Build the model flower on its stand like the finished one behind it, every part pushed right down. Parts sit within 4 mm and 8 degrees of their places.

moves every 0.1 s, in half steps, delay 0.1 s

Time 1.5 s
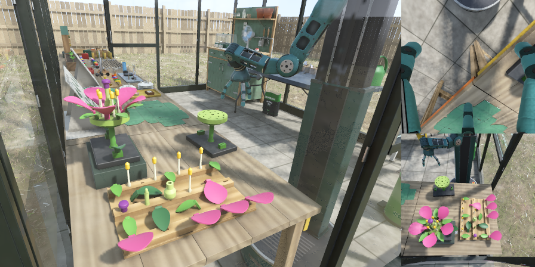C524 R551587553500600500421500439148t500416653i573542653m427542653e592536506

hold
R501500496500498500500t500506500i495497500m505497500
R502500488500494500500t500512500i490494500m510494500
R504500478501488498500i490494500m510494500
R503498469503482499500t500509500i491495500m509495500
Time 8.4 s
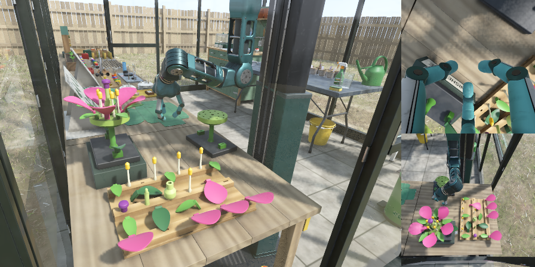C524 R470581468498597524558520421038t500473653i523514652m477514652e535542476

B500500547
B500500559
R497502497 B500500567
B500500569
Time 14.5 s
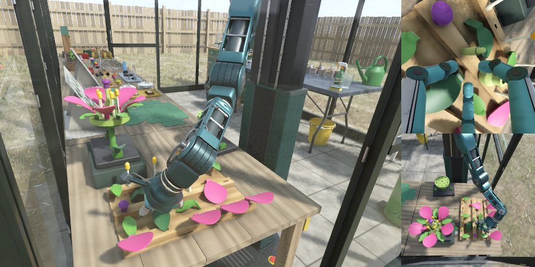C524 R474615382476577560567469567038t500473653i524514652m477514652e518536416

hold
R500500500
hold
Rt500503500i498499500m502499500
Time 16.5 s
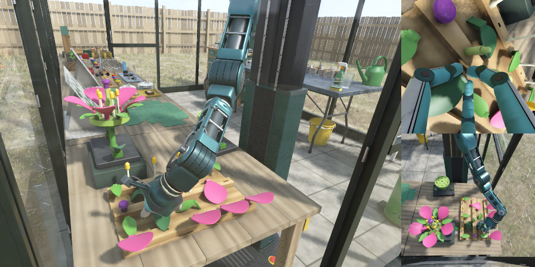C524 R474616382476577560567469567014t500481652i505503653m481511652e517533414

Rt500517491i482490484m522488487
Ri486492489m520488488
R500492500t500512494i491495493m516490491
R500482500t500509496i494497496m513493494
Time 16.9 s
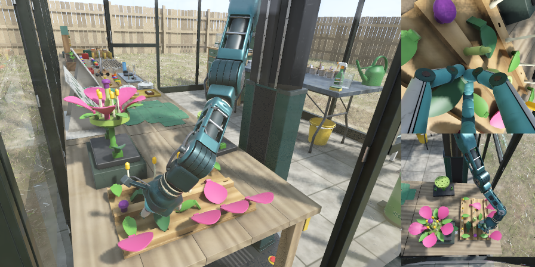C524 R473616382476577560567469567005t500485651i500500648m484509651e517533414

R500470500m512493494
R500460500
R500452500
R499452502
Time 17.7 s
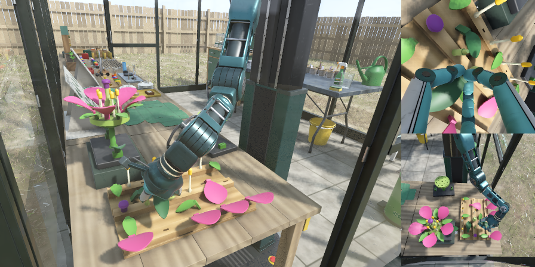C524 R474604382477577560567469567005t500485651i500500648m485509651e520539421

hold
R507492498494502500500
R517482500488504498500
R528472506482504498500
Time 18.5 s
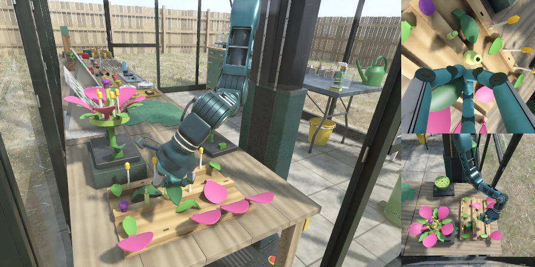C524 R482597384481587545569479569005t500485651i500500648m485509651e525547433

R592486552473498492500i489493492m518489489
R594500564473494492500m518489489
R589510571476494491500m518489489
R585516577478492490500
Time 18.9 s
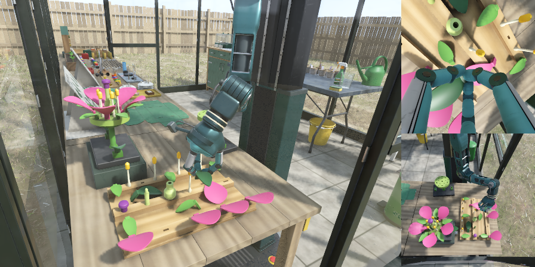C524 R503595396485596523566492575005t500485651i500500648m485509651e533555455

R577518581478490490500
R574522584478488490500
R573522586481488489500
R568520582483488488500
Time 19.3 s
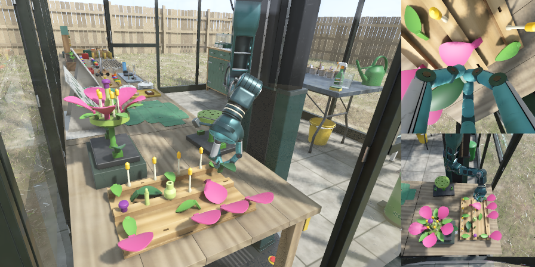C524 R519599413491599506560501580005t500485651i500500648m485509651e537554485

R556518574486488486500
R532512546491492490500
Rt500511495i493495495m515491492
R503500499t500509496i496497497m511492494
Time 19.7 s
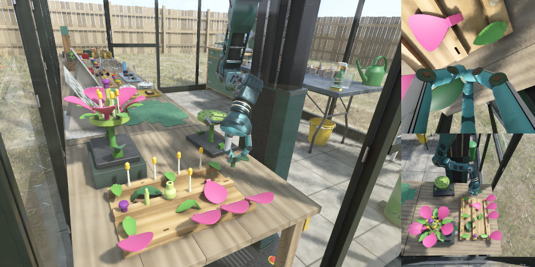C524 R529602426498600497554504584005t500485651i500500648m485509651e530546507

Ri496497497m511492494
Ri496497497m512492494
Ri495496496m512492493 B501500500
B508500500
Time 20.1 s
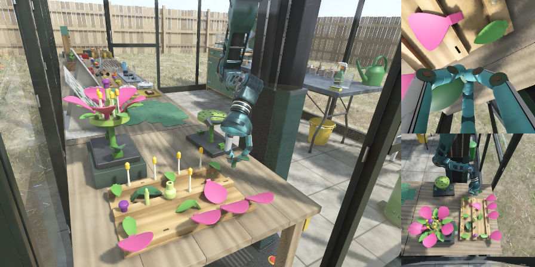C524 R529601425498600497554503584005t500485651i500500649m485509651e530546507

B518500500
B523500500
B516500500
hold
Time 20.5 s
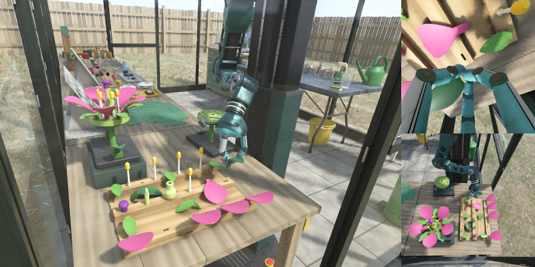C524 R524602421498600497554503584005t500485651i500500648m485509651e525546504

hold
Ri496496497m512492493
hold
hold
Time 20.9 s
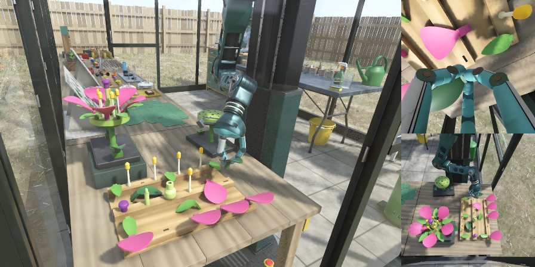C524 R524601421498600497554504584005t500485651i500500648m485509651e524546503

hold
hold
hold
hold
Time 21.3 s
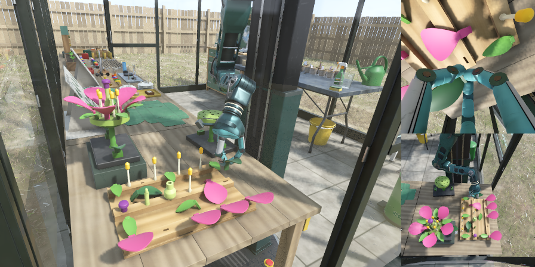C524 R523602421498600497554503584005t500485651i501500649m485509651e524546503

hold
hold
hold
hold
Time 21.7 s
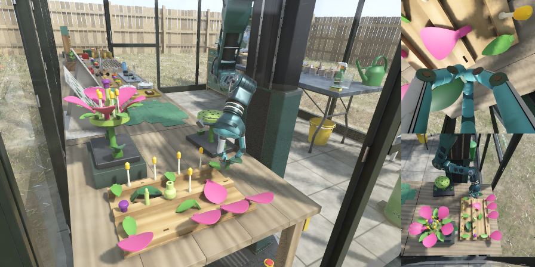C524 R523602421498600497554503584005t500485651i501500649m485509651e524546503

hold
hold
R503524499501496503500
R501546498502492505500t500510495i496496497m512492493
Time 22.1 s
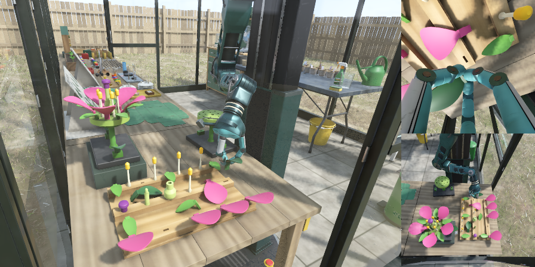C524 R523602421498600497554504584005t500485651i501500649m485509651e524546503

R501550498i496496497m512492493
R500538500501498503500i496496497m512492493
R502520501i496496497m512492493
Ri496496497m512492493
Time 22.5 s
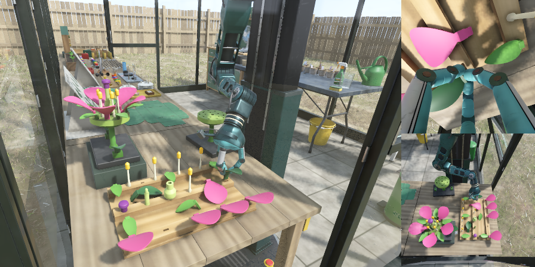C524 R523611421495600499551504586005t500485651i501500649m485509651e523547501

R500500500i496496497m512492493
Ri496496497m512492493
R498500499501500498500i496496497m512492493
R498504499503500492500i496496497m512492493
R498506499502500488500i496496497m512492493
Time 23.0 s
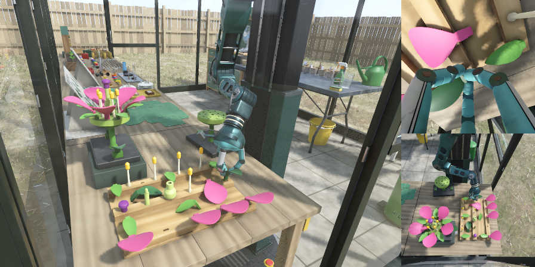C524 R523611421496600499551503586005t500485651i501500649m485509651e523547501

R499506497502500490500i496496497m512492493
R499506497i496496497m512492493
R498508499i497496497m512492493
R499510502i497496497m512492493
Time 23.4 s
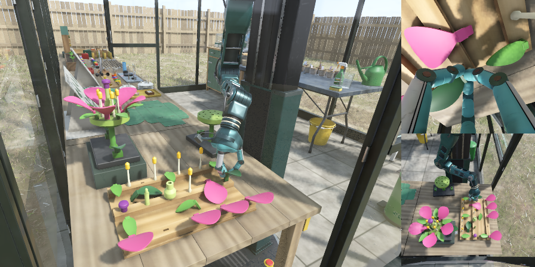C524 R523613420502600500551499586005t500485651i501500649m485509651e528547501

R500508500i497496498
Ri496496498
Ri496496498
Ri496496497
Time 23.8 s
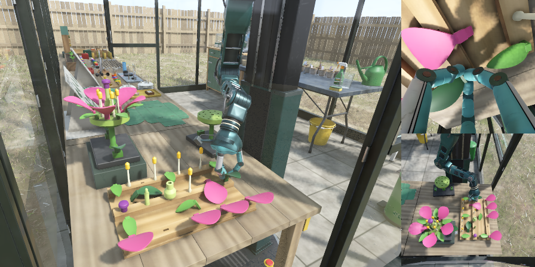C524 R523614421502600500551499586006t500485651i501500649m485509651e528547501

Ri496496497
Ri497496497
Ri497496497
Ri497496497
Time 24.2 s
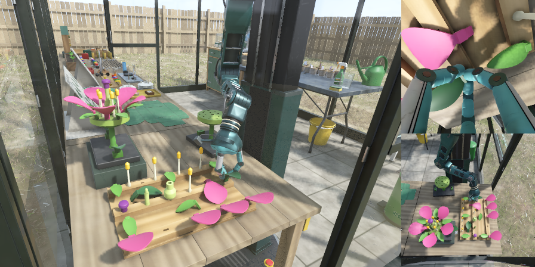C524 R523614421502600500551499586005t500485651i500500649m485509651e528547501

R500504500i497496497m512492493
R500510500i497496497m512492493
R500512500i497496497m512492493
R500510500i497496497
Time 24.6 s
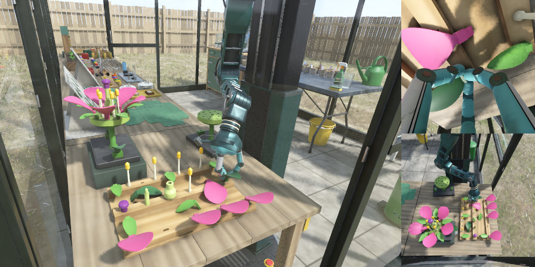C524 R523615421502600500551499586006t500485651i501500649m485509651e528547501

Ri497496498
R500502500i497496498
Ri497496498
Ri497496497
Rt500507496i498497498m508494496
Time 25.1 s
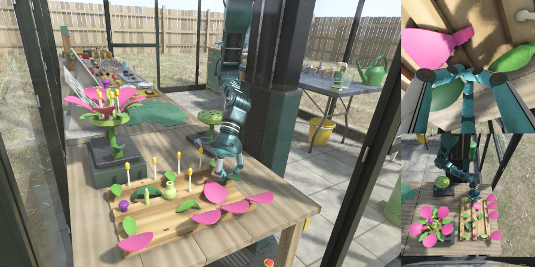C524 R523617421502600500551499586006t500485651i501500649m485509651e528547501

Rt500502499i499499500m503498499
Rt500499500i501500500m499500500
Rt500499500i501501500m499501500
R502500501t500498500i502501500m499501500
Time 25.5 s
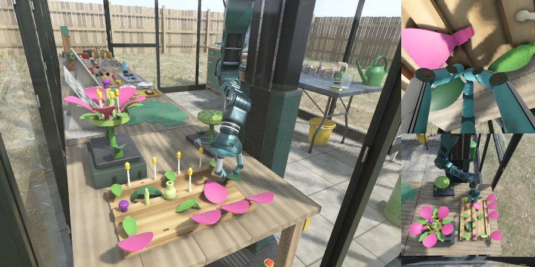C524 R523617421502600500551499586008t500483652i501501649m483510652e528547501

Rt500498499i503502500m499501499
Rt500493500i509505501m495503500
Rt500492500i515509502m492504500
Rt500494501i515509503m494503501
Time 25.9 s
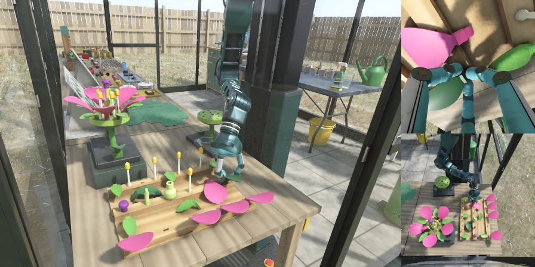C524 R524617421502600500551499586017t500479651i506503649m480511651e528547501

R499500502t500499501i515509504m498501501
Ri514508504m501499501
R498504506500500500500i513508504m503498501
R500504506i513508504m503498500
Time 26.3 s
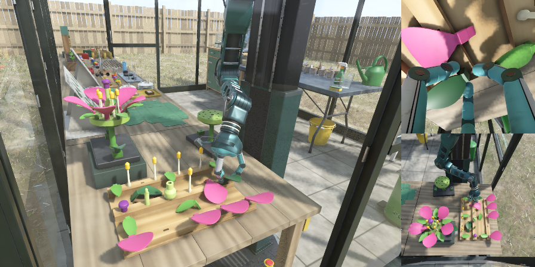C524 R523616420502600500551499586029t500476652i516509650m477513653e528547500

Ri513507504
Ri512507503
Ri511506503
hold
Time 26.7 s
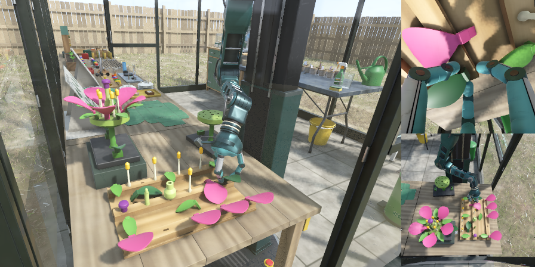C524 R523616420501600500551499586032t500476652i521512652m479512653e528548500

hold
hold
Ri507504502
hold
R500506506i506503502
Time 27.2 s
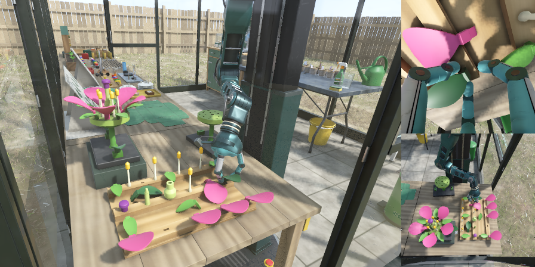C524 R523616420501600500550499586033t500476652i523513653m479512653e528548500

R500500500502498501500
R503496492503494503500i505503502
R502492488506490506500i503502502
R499490491509488510500i499499500
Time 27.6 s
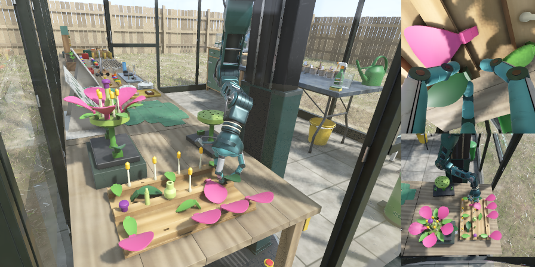C524 R524615419500600502549498587036t500476652i526515654m479512653e527548499

R498490506519490511500i495497498
R498484518526492511500i494496498
R496454516518498509500i495497498m502499499
R492430504507508505500
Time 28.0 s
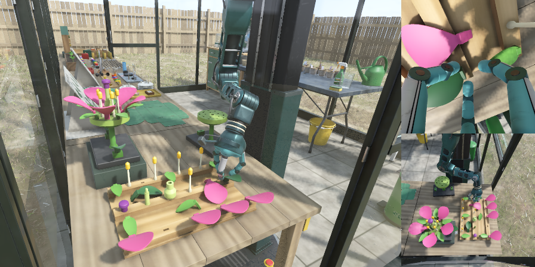C524 R523612421491598516542489590033t500476652i523513653m479512653e525550494

R486436486497522501500
R479458471491532501500m499500500
R475476463489536500500
R476486461487536500500
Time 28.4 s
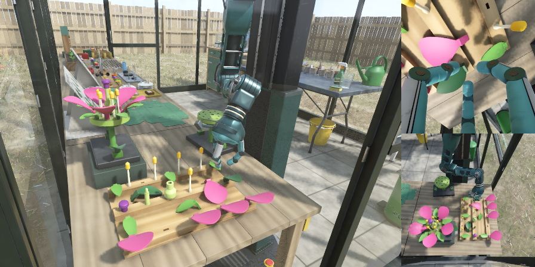C524 R520601418492599515554492584031t500476652i521512652m480512652e527552489

R476490461487536500500
R475492463489536500500
R475492463489536500500
R475494463489536500500
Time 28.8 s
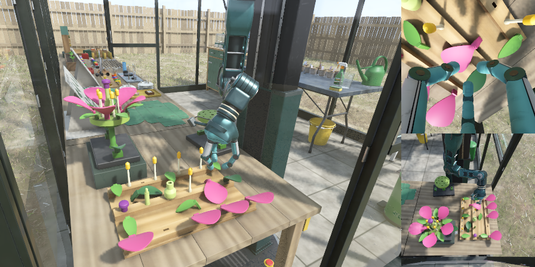C524 R515598410496600508574498567032t500476652i521512652m479512652e529554482

R473494463489536500500
R473496463489538502500
R472496466489536502500
R471496468487536500500
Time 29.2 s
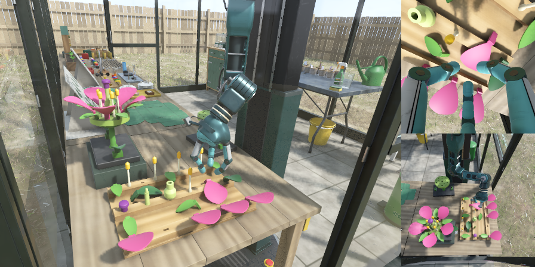C524 R509597401496600500591503541032t500476652i521512652m479512652e530555474

R469494469487536500500
R468494471489536502500
R467496473489536502500
R465496473489536500500
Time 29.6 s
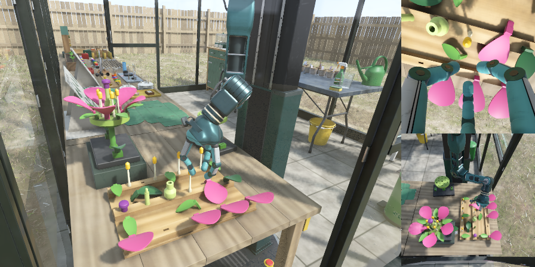C524 R502596394495600492599506515032t500476652i521512652m479512652e530556466

R465496474489536500500
R464496476489536502500
R465496479489536502500
R463494478487536502500
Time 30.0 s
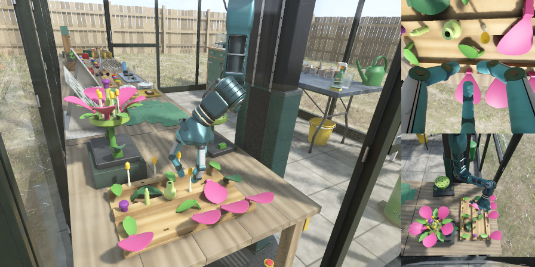C524 R495595389491599485599507488032t500476652i521512652m479512652e529555459

R463494478487536502500
R463494478487536502500
R463496478487536502500
R463496478486536503500
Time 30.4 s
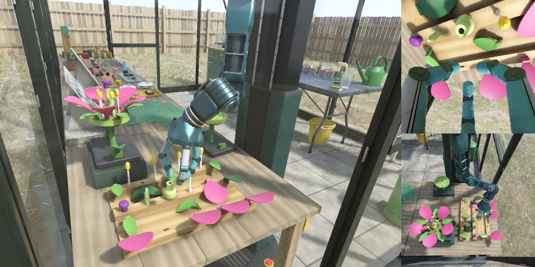C524 R487594384486597478592505462032t500476652i521512652m479512652e527555453

R463494478486536503500
R463494478486536503500
R463496478486536503500
R465496479486534503500
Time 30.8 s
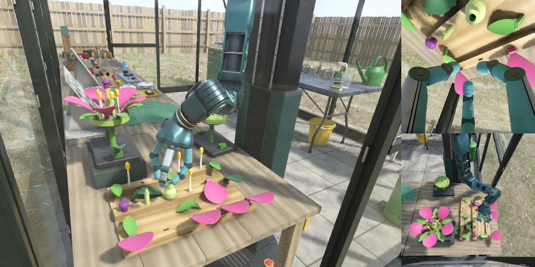C524 R480593380479594474581502441032t500476652i521512652m479512652e525554446

R464494481484534503500
R465494479483534505500
R463494478483534505500
R464494481483534505500
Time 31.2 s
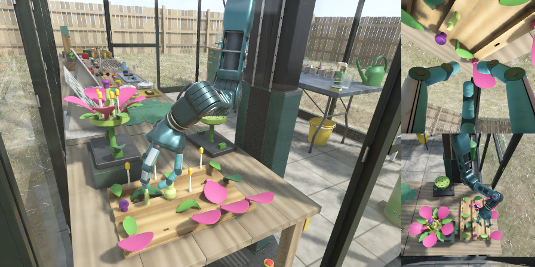C524 R471592374468590470561495421032t500476652i521512652m479512652e522552440

R464494481483534507500
R465494479483534507500
R465496479483532507500
R465494479482532508500
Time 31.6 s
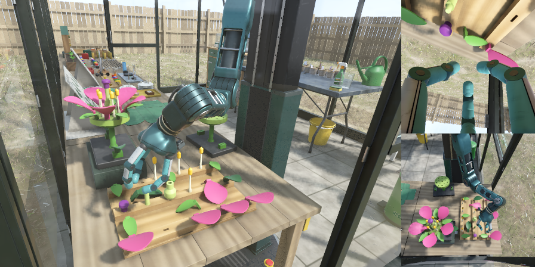C524 R463590370456584468540486409032t500476652i521512652m479512652e519549434

R466494481482532508500
R466494481480532508500
R467494480480532508500
R469494480482532508500
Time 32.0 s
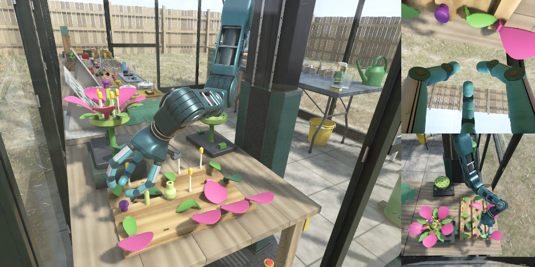C524 R455589366444577469519475405032t500476652i521512652m479512652e516547429

R470492483482530508500
R473494486484526509500
R484496492
R495498496497504501500
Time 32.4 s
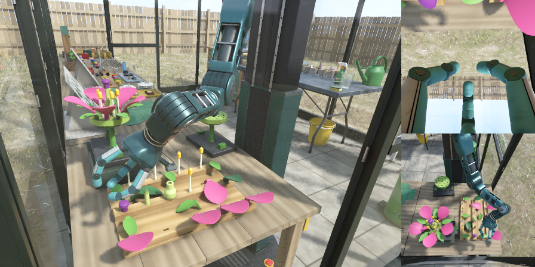C524 R449588362433569473501464407032t500476652i521512652m479512652e513543423

R500500500
hold
hold
B495500500
B486500500
